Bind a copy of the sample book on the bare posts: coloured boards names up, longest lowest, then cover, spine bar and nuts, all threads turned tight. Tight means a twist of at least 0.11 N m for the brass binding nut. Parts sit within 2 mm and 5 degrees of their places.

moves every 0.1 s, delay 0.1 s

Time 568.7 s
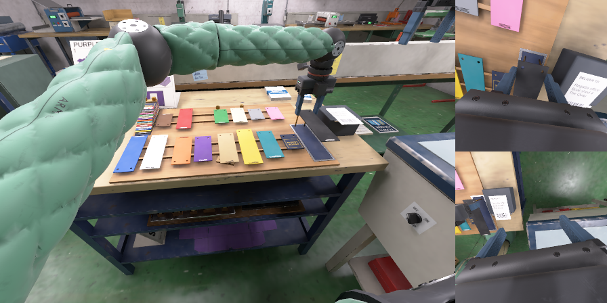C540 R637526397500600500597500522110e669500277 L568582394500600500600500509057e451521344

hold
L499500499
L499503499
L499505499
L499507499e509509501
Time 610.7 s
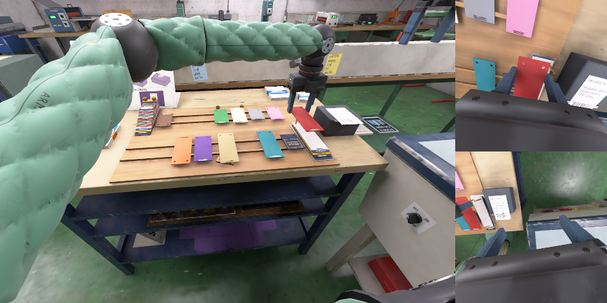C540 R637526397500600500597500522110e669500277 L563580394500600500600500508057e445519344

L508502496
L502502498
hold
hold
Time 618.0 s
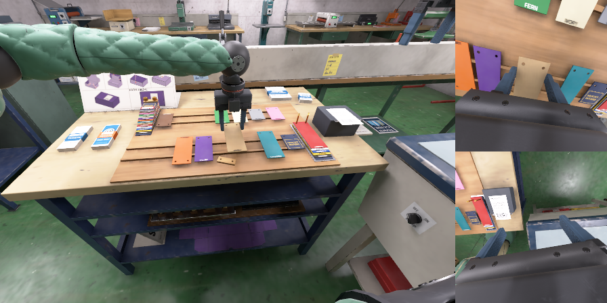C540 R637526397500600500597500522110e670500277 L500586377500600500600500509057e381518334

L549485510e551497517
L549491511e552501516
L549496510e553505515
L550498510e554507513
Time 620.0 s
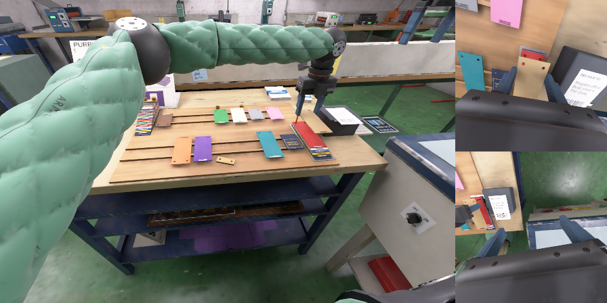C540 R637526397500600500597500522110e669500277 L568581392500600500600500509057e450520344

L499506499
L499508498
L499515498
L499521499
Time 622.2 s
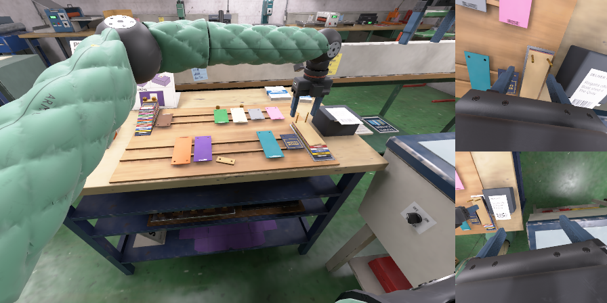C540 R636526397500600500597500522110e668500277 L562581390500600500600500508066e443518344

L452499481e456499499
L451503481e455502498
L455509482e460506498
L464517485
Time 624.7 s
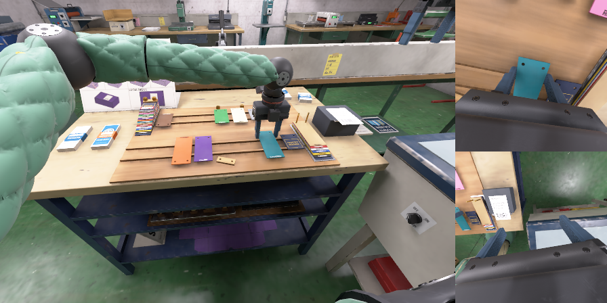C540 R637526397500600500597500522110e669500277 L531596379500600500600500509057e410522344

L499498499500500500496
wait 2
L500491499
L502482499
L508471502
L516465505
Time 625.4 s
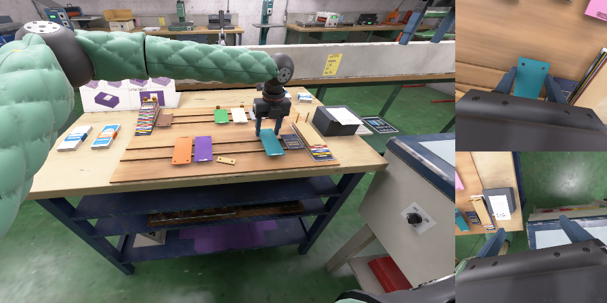C540 R637526397500600500597500522110e669500277 L531593379500600500600500509057e410521343

L529468509e536490502
L540477514e549495504
L548487516e557504505
L548494517e558509504
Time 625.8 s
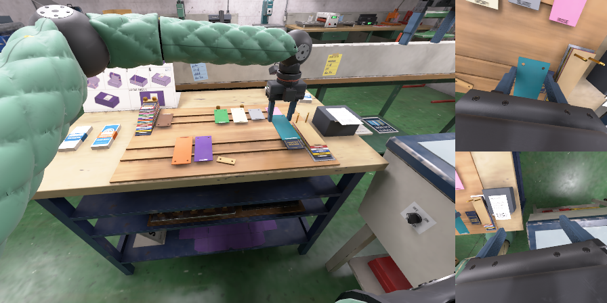C540 R637526397500600500597500522110e669500277 L543580384500600499600500509057e423516344

L545498516e555512502
L539499514e551514501
L528501509e540513500
L517502505e528512500
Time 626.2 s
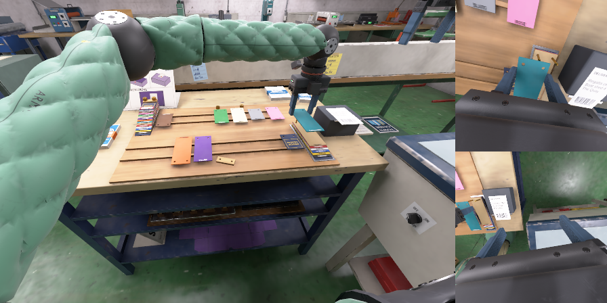C540 R637526397500600500597500522110e669500277 L561579390499600499600501508057e445518344

L508503502e517509500
L502502500
hold
hold
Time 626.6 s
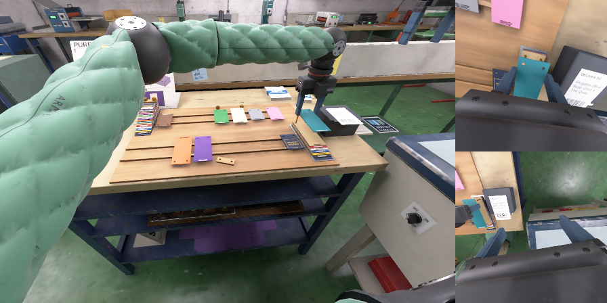C540 R636526397500600500597500522110e669500277 L568581392500600500600500509057e450520344

L500499499
hold
L499499499
L499501499
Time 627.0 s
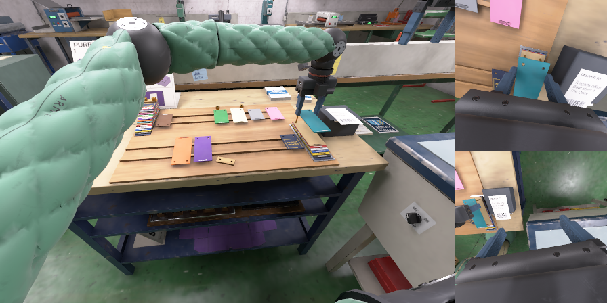C540 R637526397500600500597500522110e669500277 L568581392500600500600500508057e450520344

L499503499
L499505499
L499507499
L499514499
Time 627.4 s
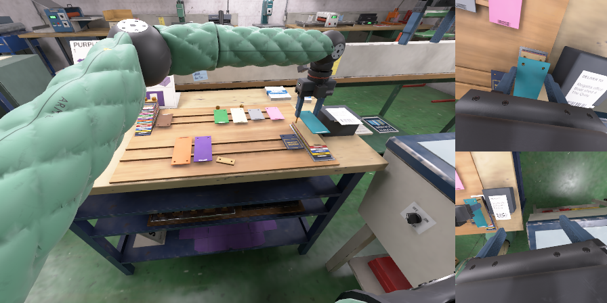C540 R637526397500600500597500522110e669500277 L568583393500600500600500509057e450521344

L499520499
L499518498
L499513498
L499505499
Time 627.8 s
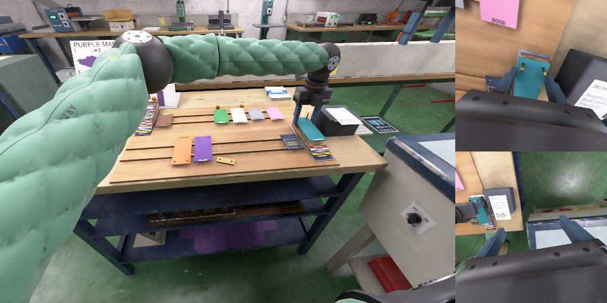C540 R637526397500600500597500522110e669500277 L568591393500600500600500509057e450525345

hold
hold
hold
L499499499500501500510
L499499499500501500509
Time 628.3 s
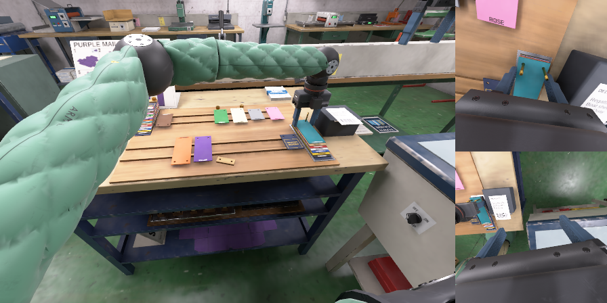C540 R637526397500600500597500522110e669500277 L568593393500600500600500509057e450526346

hold
hold
L500498498
L500492498e508499498
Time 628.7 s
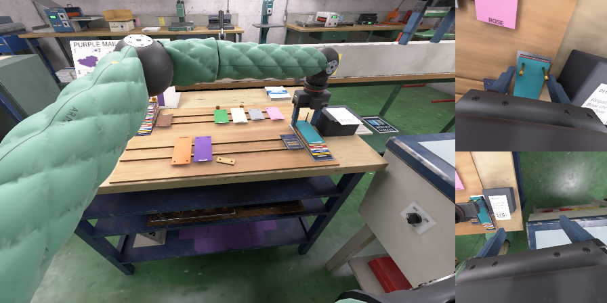C540 R637526397500600500597500522110e669500277 L568593393500600500600500508066e450527345

L499484499
L496474498501502500500
L491468496500506499500
L479473493500516500500
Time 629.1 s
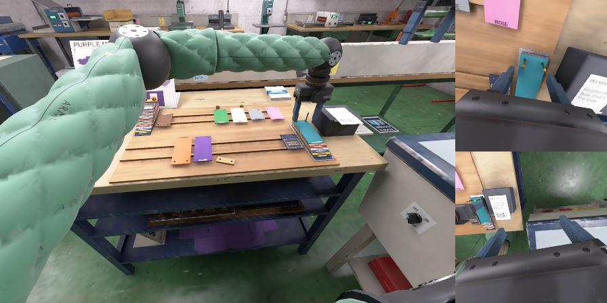C540 R637526397500600500597500522110e669500277 L567585392500600500600500505066e449523345

L467486490500526500500e473499502
L458494487500534500500e462502502
L454497486500537500460e458507502
L453498485500538500460e456511501
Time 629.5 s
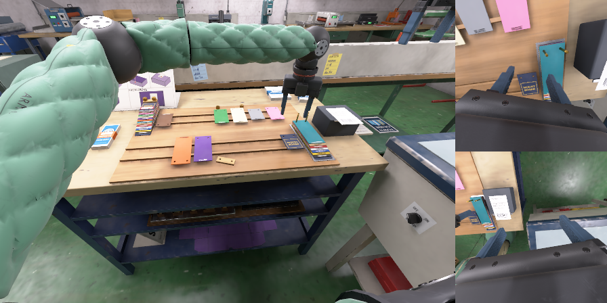C540 R636526397500600500597500522110e669500277 L555580389500600501596500471066e435519345

L452498485499539500460e457512500
L452498485499539501468e458513498
L451498484500541501500e456513496
L453498485500539500500e459514495
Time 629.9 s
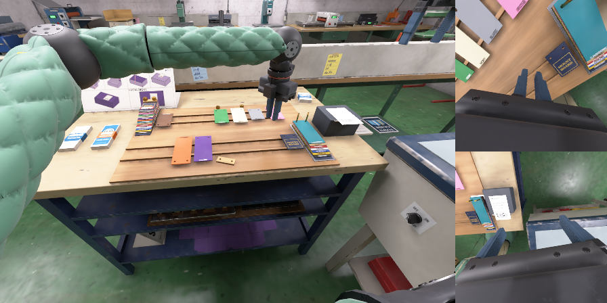C540 R637526397500600500597500522110e669500277 L534580383501600500563500422015e413522344

L452498485499539500500e459513493
L451500484499540501500e458514491
L451499485500540501500e459513489
L453498485500539500500e462513488
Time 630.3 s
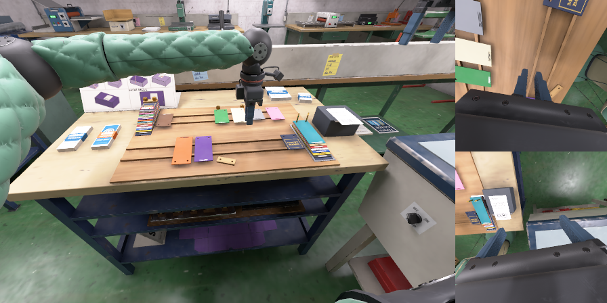C540 R637526397500600500597500522110e670500277 L511580376501600500501500400015e392527340

L452498485499540500500e461514486
L452498484500540501500e461513484
L452498485500539501500e460514482
L452498485500539500500e461514480
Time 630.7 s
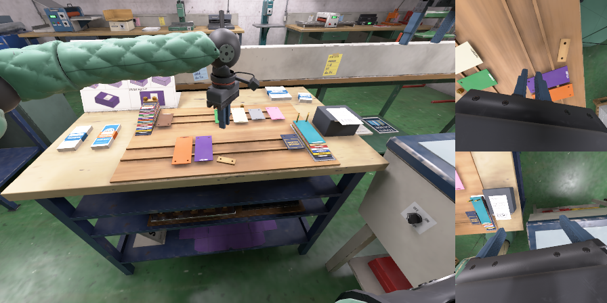C540 R637526397500600500597500522110e670500277 L490579371500600500444500417015e372531333

L452499485499539500500e463514479
L453500485500539501500e465513478
L453502485500538501500e464516476
L462511488499531500500e471519480
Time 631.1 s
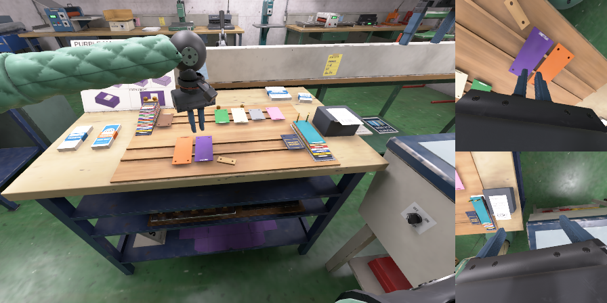C540 R637526397500600500597500522110e670500278 L470579365500600500407500463015e354536323

L473522491499522500500e480520486
L485525495500513500500
L494520498500505500500
L499512498
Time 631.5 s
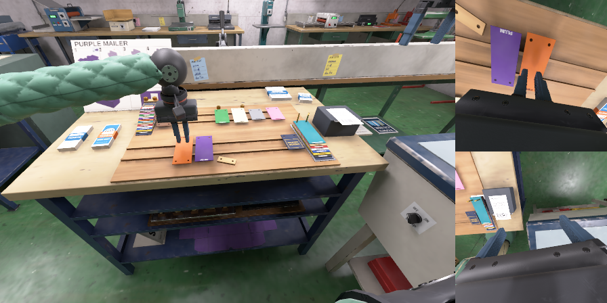C540 R638526397500600500597500522110e670500278 L460587362500600500400500490015e344544315

L500505498
L499501499
hold
hold
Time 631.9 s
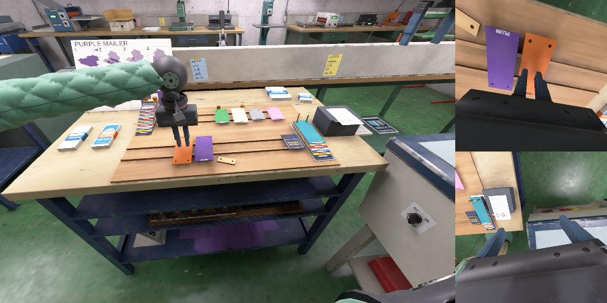C540 R638526397500600500597500522110e670500278 L460591362500600499400500491015e343546315

hold
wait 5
L500503499
L500508499
L500508499
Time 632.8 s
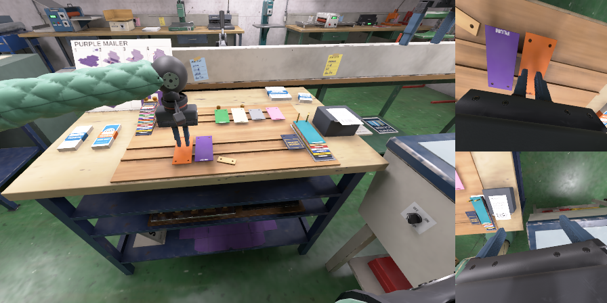C540 R638526397500600500597500522110e670500278 L460591362500600499400500491015e343546315

L500505499
L500504499
L499503498
L498501498
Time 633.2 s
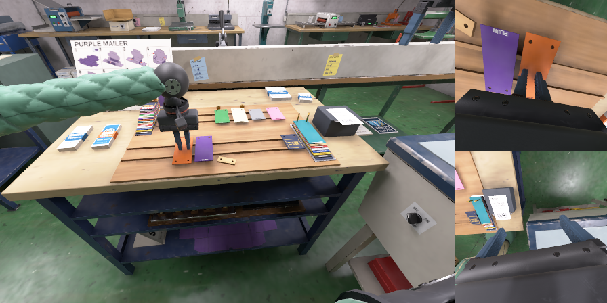C540 R638526397500600500597500522110e670500278 L460595362500600499400500491015e343548315

L496501499
L495501499
L495501499
L495501498
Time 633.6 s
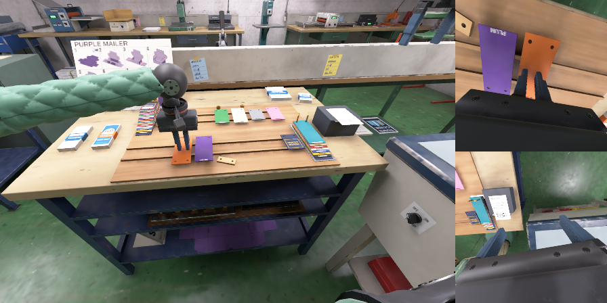C540 R638526397500600500597500522110e670500278 L459595362500600500400500491016e342548315

L495501498
L495501498
L495501498
L496501499
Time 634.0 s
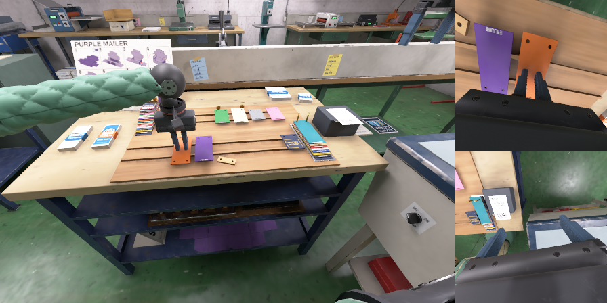C540 R638526397500600500597500522110e670500278 L458595362500600500400500491015e341548314

L496501499
hold
hold
hold
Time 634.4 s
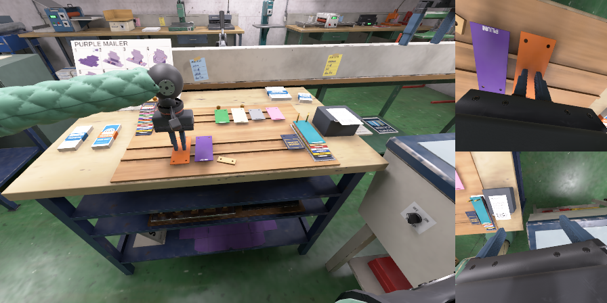C540 R638526397500600500597500522110e670500278 L456595362500600500400500491015e340549313

L499495498
L499489495e503494502
L501487487e502493501
L503489479501500500540e500493499
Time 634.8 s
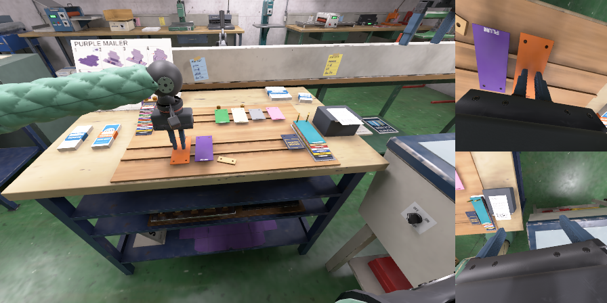C540 R638526397500600500597500522110e670500278 L456593361500600499400500491015e340547313

L503494480500500500540e500499500
L502496484500500500540e501501501
L501497491500500500525
R499499499 L500499494
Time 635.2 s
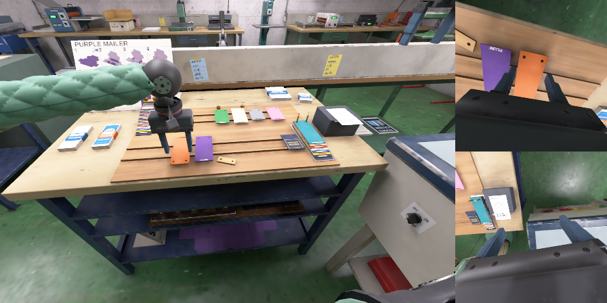C540 R638526397500600500597500522110e670500278 L458591354500600500400500491066e339545312

L500499497
hold
hold
hold
L499505498
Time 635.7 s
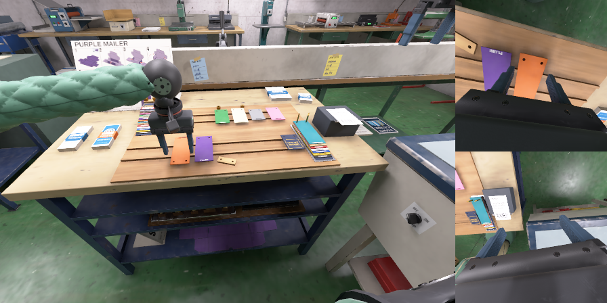C540 R638526397500600500597500522110e670500278 L458591353500600500400500491066e339545312

L499510498
L500512499
L500509499
L500505499
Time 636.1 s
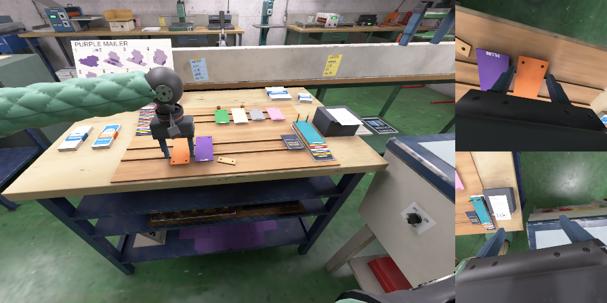C540 R638526397500600500597500522110e670500278 L458595353500600500400500491066e339548312

hold
hold
L499499499500500500488
hold
hold
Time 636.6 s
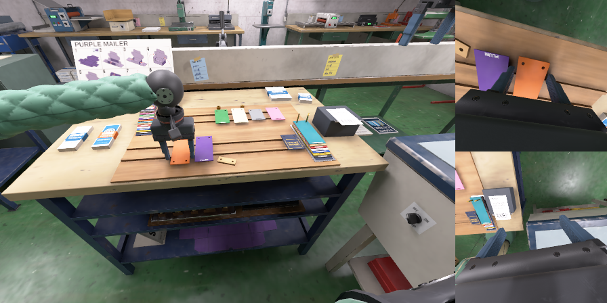C540 R638526397500600500597500522110e670500278 L458596353500600500400500491066e339548312

hold
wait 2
L499492499
L500483499
L502470499500498500500
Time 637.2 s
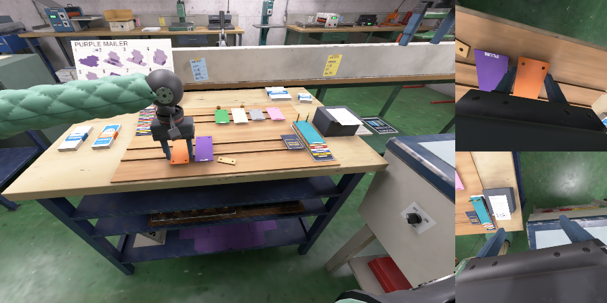C540 R638526397500600500597500522110e670500278 L458596352500600500400500491057e339548312

L505462500500495500500e509478506
L516466505500487500500
L527477509500478500500
L537488514500470500500
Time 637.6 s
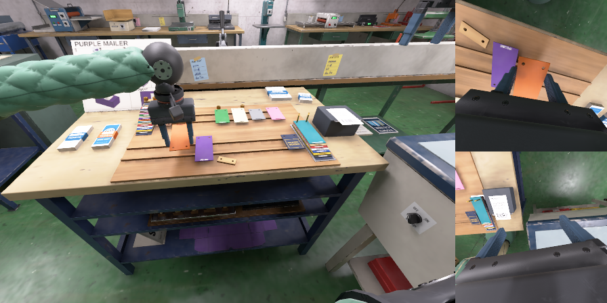C540 R638526397500600500597500522110e670500278 L462582354500600500402500481057e343539314

L543496516500464500500
L546499516501462500500e543489530
L546499516501462500500e545487528
L546498516501462500500e545489526
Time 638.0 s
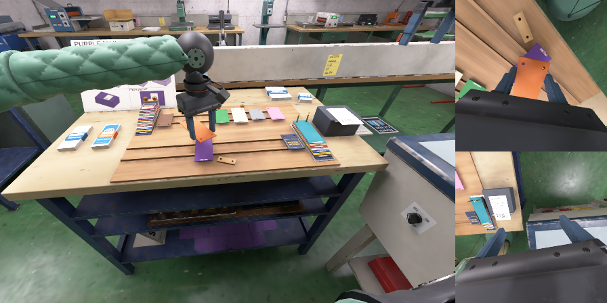C540 R638526397500600500597500522110e670500278 L479579360500600499424499435057e359534326

L546499516501462500500e545492524
L546499516501462500500e546492522
L545499516501462499500e547493520
L546499517501462499500e549495519
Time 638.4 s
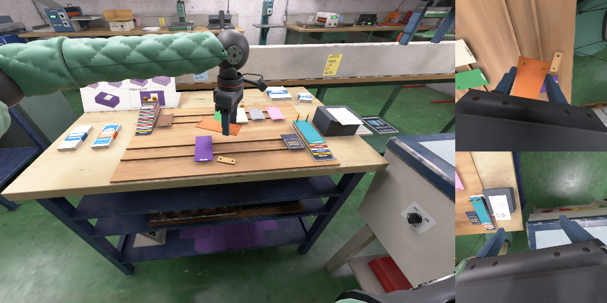C540 R637526397500600500597500522110e670500278 L497579367499600499464499407057e378528335

L545499517500462500500e550494517
L546498516500462500500e551493515
L546498516501462499500e552494513
L545499516501462500500e552496511
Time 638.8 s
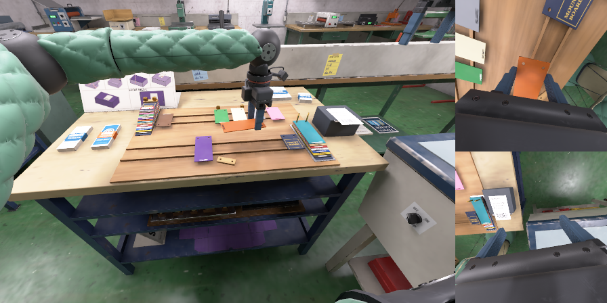C540 R637526397500600500597500522110e670500277 L518579374499600499522499402057e398523342

L545498517501462500500e553497509
L546498516501462499500e554497507
L546499516501462499500e556498505
L546499517501461500500e557500503
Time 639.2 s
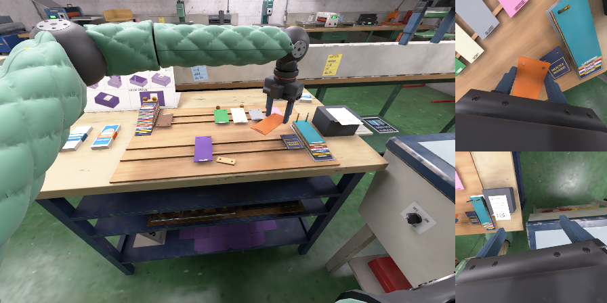C540 R637526397500600500597500522110e669500277 L538579382500600499571500430057e419520345

L545498517501462500500e558501501
L541498515501466500500e554503499
L535499512501470499500e549505499
L524500508501479499500
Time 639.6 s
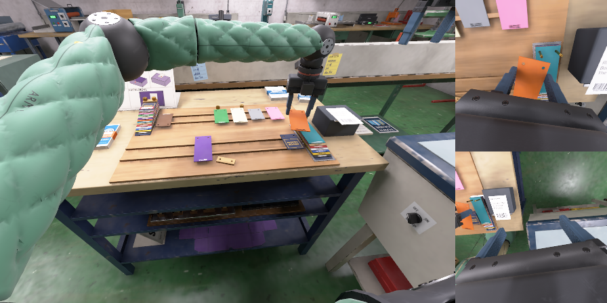C540 R637526397500600500597500522110e669500277 L560579390499600499599501486057e442518344

L514501505501487499500
L506502502500493500500
L501502500500498500500
hold
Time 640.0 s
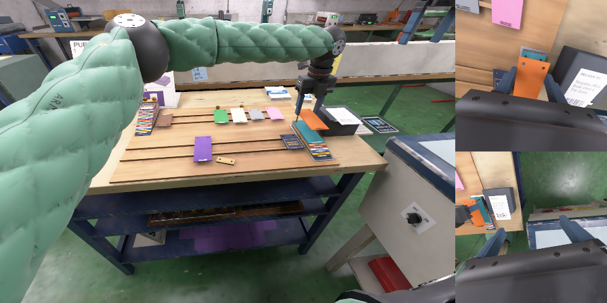C540 R636526397500600500597500522110e669500277 L567581393500600500600500508057e450519344

hold
hold
L500501499
L500503499
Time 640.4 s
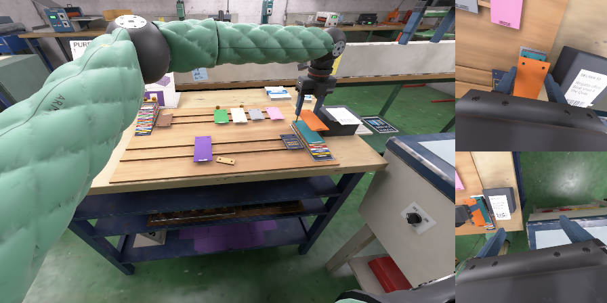C540 R637526397500600500597500522110e669500277 L568581393500600500600500508057e450519344

L499505499
L498507499
L499514498
L499519498
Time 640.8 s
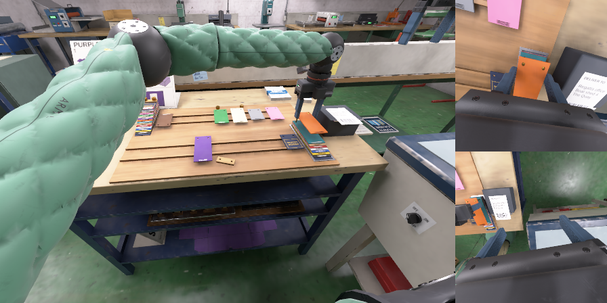C540 R637526397500600500597500522110e669500277 L568585393500600500600500508057e450521344

L499516499e509513502
L499511499e509509501
L500505498
hold
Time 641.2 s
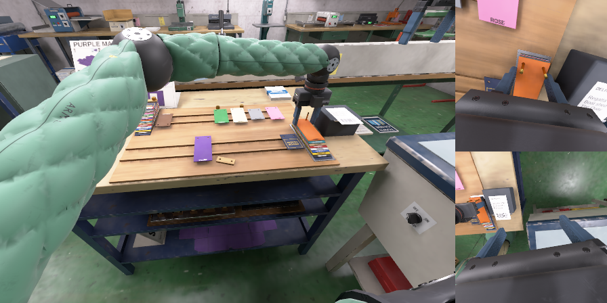C540 R637526397500600500597500522110e669500277 L568592393500600500600500508057e450524345

L499498499
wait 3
L499498499500500500510
L499498499500500500509
hold
hold
